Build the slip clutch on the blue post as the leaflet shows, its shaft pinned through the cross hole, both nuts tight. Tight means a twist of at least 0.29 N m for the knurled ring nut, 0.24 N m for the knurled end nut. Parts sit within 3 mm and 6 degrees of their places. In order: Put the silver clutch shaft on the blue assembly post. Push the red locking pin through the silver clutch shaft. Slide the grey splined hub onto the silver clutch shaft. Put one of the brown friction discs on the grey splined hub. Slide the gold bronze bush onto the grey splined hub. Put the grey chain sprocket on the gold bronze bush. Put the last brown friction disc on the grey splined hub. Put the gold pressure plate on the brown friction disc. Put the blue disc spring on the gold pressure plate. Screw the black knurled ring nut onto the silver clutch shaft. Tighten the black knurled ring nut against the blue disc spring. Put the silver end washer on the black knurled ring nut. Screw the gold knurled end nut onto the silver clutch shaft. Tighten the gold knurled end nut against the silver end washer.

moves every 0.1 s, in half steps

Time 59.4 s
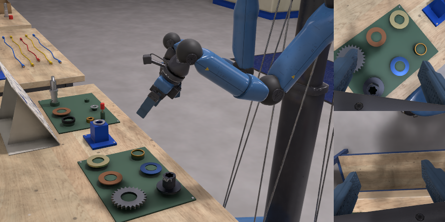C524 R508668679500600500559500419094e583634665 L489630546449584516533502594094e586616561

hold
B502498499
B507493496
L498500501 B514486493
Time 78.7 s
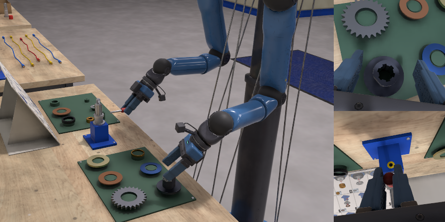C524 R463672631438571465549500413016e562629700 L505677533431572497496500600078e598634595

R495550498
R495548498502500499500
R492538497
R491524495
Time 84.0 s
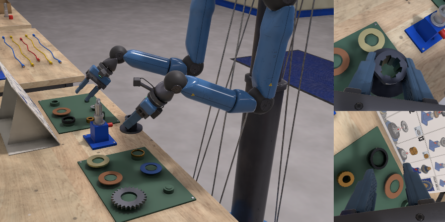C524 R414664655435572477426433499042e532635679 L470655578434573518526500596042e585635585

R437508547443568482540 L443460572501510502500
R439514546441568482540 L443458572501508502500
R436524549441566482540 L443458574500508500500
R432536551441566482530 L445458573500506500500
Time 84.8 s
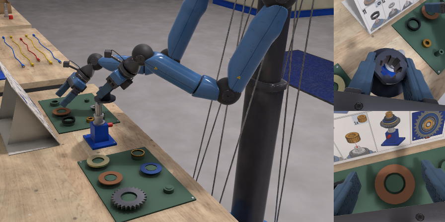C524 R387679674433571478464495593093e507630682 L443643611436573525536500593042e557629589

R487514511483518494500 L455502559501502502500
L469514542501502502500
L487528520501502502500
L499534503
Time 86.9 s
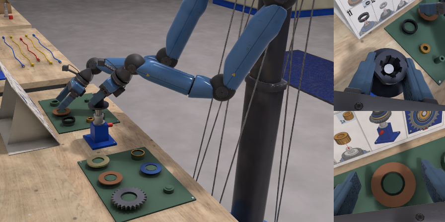C524 R386683675433571478470500595093e504629682 L437654619435571526537500593042e553627592

R500528500 L502530499
R502524499 L503534501
R503522501 L503532501
R503512501 L503518501
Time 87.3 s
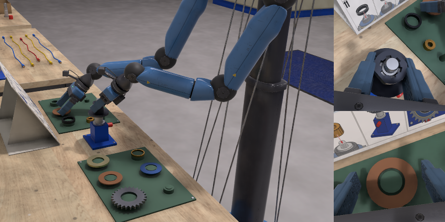C524 R386690675433571478470500595093e503628682 L437662619435572526537500593042e554627592

R501504502
L502496499
hold
R502498499
R502498499500500500460 L503498501498500501520
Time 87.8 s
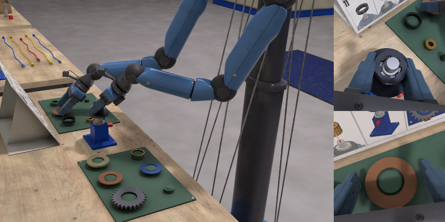C524 R386690675433571479470500595093e503628682 L437662619435572526537500593042e554627592

R502498499500500500460
R502498499501500502460 L502498499
hold
R501500502500500500460
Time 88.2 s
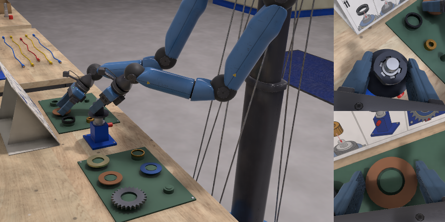C524 R386690675433571479470500595077e503628682 L437662619435571526537501593059e554627592

R500500500500500500490
R500500500500500500490
R500500500500500500490
hold
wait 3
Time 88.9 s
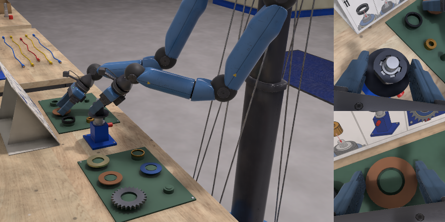C524 R386690675433571479470500595077e503628682 L437662619435572526537501593062e554627592

hold
hold
hold
L498500501
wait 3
R500474500 L520480492
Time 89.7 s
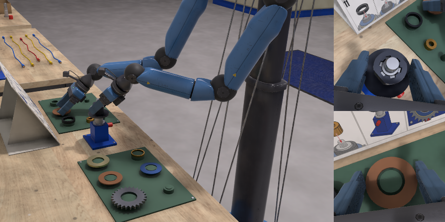C524 R386690675433571479470500595077e503628682 L437662619435572526537501593062e554627592

R504446494 L541458484
R524432473500496500500 L546434480
R543432451500490500500 L542416477
R553438438500486500500 L534404478
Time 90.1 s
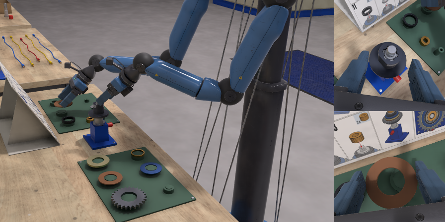C524 R390679671433571477468500595077e510631681 L445651615435571525537501593062e560630590

R555444433500486500500 L524398480502500499500
R554446431498484501500 L520396481
R555446433498482501500 L523400478500498500500
R557446432500482500500 L536408466500496500500
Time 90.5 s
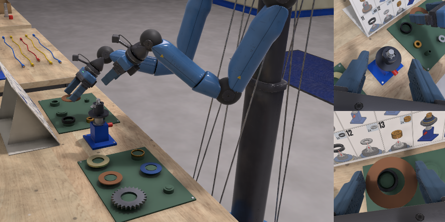C524 R404665655436571469456500590077e520633679 L452627610434571526537500593062e557628589

R559444431500482500500 L549422455500494500500
R560442429500482500500 L563458443500492500500
R560444429500480500500 L569500436499490498522
R562448428497480499500 L558544445500490500500
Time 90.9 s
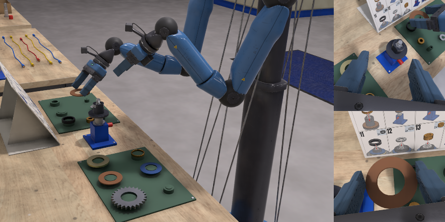C524 R415654642440571463446499584077e526634678 L463617600433571522532501595062e562630586

R561456426497480499500 L544578459500494500500
R564470423500476500500 L530596473
R566486422500474500500 L519604484500498500500
R559500431498478501500 L515606488
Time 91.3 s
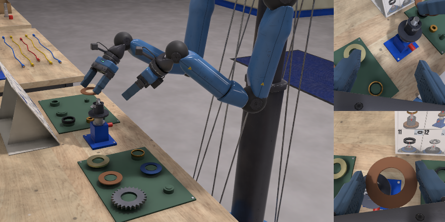C524 R431645624448571452431499573077e530635678 L472637591432571520528500596084e581634586

R548512447497482499500 L515604488
R529528469499488498500 L515604488
R508538488500496500500 L515602488500498500500
R499526498 L513600489
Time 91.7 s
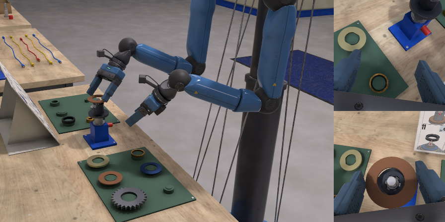C524 R438651616453571447425500567077e534635679 L475661589432571519528500596084e592635587

L513596489
L512578491
L509556494
L505528496
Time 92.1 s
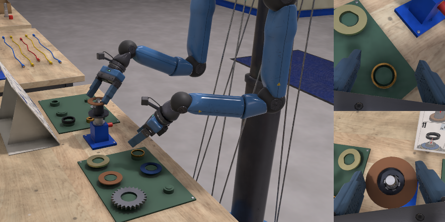C524 R438652616453571447425500567077e534635679 L477678587432571519527500596084e596635587

hold
L500500500
hold
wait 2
R501506502
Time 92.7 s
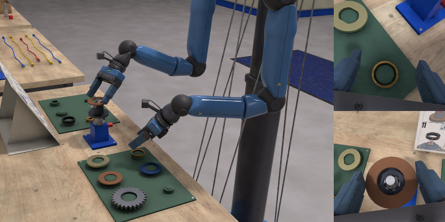C524 R438652616453571447425500567077e534635679 L477679586432571519527500596084e596635588

R501512502 L500502500500498500484
R500516500 L500516500
R500518500 L500530500
R502524499 L500532500
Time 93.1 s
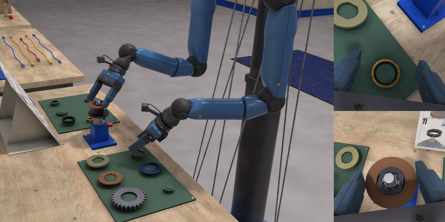C524 R438656616453571447425500567077e535635679 L477684586432571518526500596077e596635587

R500528500 L500530500
R500532500 L500526500
R500532500 L502522499
R502520499 L502512499
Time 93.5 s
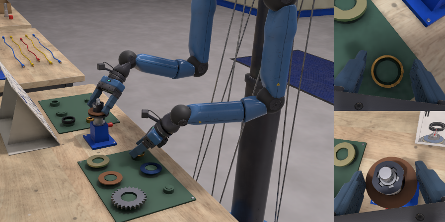C524 R438663616453571448425500567077e537635680 L477689586432571519526500596068e595635587

L500506500
R500500500
hold
R500498500500500500517 L500498500500500500460
L500498500500500500460
L502500499500500500460
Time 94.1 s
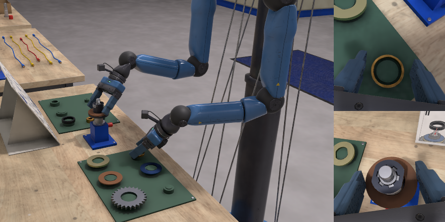C524 R438663616453571448425500567077e537635680 L477690586432571519526500596068e595635587

R500500500
L500500500
L500500500500500500460
L500500500500500500490
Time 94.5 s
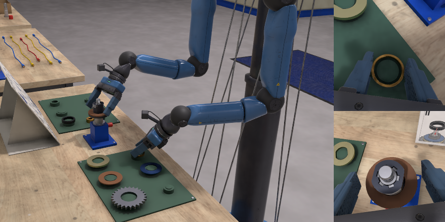C524 R438663616453571448425500567094e537635680 L477690586432571519526500596049e595635587

L500500500500500500490
L500500500500500500490
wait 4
R512482515 L499472503
R524466533 L494442507
R518464557501506497500 L478426520500504500500
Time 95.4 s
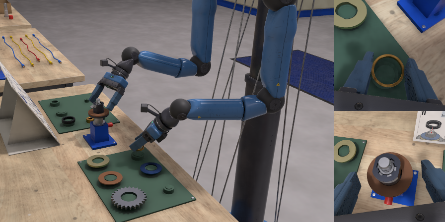C524 R440660620453571448425500567094e540635682 L476684587432571518526500596049e595635587

R505468578501514497500 L460420535500510500500
R484480590503520497500 L449422544500510500500
R469492594505522496500 L441426547500510500500
R460494595505524496500 L439426548500510500500
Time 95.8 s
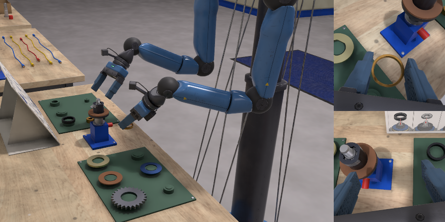C524 R438655639448573455435500576094e543635682 L466666596433571523533501594049e584635586

R460494595503526497500 L441426547500510500500
R464494594503524497500 L441426547500510500500
R468496588503522497500 L442428549500508500500
R474496571503518497500 L436442556502508499500
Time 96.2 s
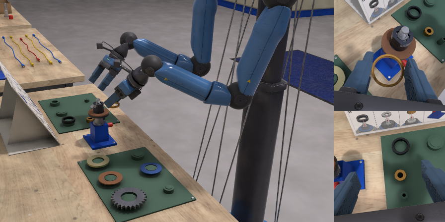C524 R430654659443575466449500586094e539635680 L453650606435571527540501592049e567632587

R482498552503514497500 L430460558500510500500
R490498528 L433484553501508502500
L445506546501506502500
R500500500 L469526525
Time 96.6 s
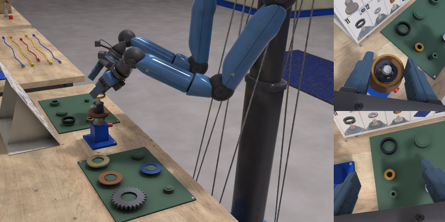C524 R427653666442576471455500589094e537635680 L438646618437571532545500589049e552626591

L494536507
L504528499
hold
hold
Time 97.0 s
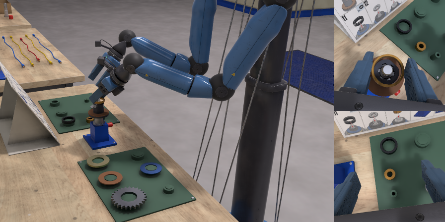C524 R428653666442576471455500589094e537635680 L437652619437571532545500589049e552626591

hold
hold
hold
L502504499
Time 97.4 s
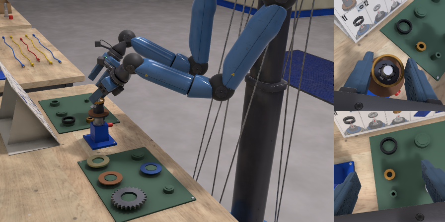C524 R427653666442576471455500589094e537635680 L437652619437571532545500589049e552626591

L501510497
L501514497
L500518500
L500522500501500497500
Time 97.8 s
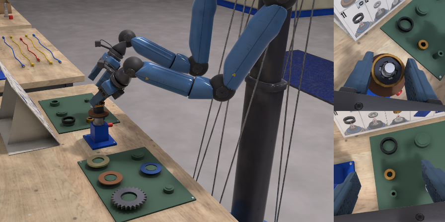C524 R428653666442576471455500589094e537635680 L437656619437571532545500589049e552626591

L500526500
L500528500
L500528500
L500518500
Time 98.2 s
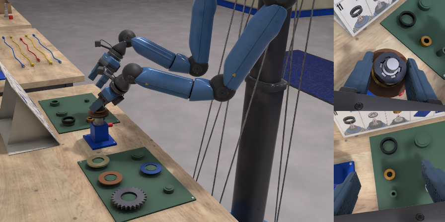C524 R428653666442576471455500589094e537635680 L437662619438571532545500589049e553626591

L500506500501500502519
hold
L500500500
hold
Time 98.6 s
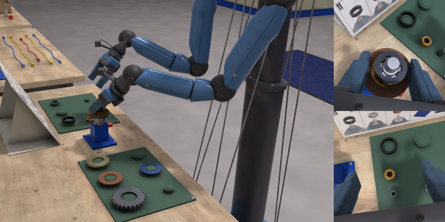C524 R428653666442576471455500589094e537635680 L437662619437571532545500589066e553627591

hold
hold
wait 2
R510490477499496498500 L520482490
R521480449501488497500 L538466476
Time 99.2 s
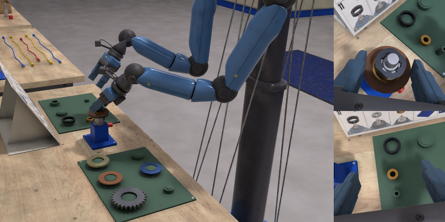C524 R428653664443577470454500589094e537635680 L438660618437571532545500589068e555627590

R529474428501482497500 L545466452499498498500
R534470413501478497500 L542472427
R535468409501476497500 L533484409499496498500
R536470406502476495500 L525496402497492499500
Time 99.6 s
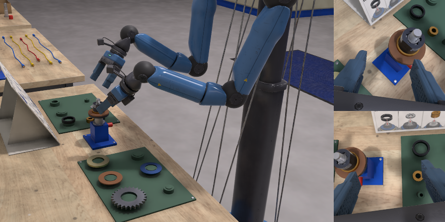C524 R437645643451578462439500579094e536635680 L448654601437572530543500590068e562630586

R536476406502476495500 L522502399497492499500
R535480404501474497500 L520500399499492498500
R537484403501474497500 L522500399499492498500
R540490405502474495500 L525500400499490498500
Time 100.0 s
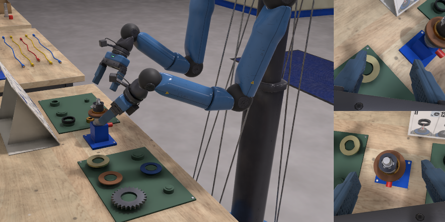C524 R445642622461581455425500566094e531635678 L453655578436572525537500593068e566631582

R539494403502474495500 L525500400499490498500
R539496403503476497500 L522500399499490498500
R540500405503476497500 L520500399500490500500
R538500405501478497500 L520500399500490500500
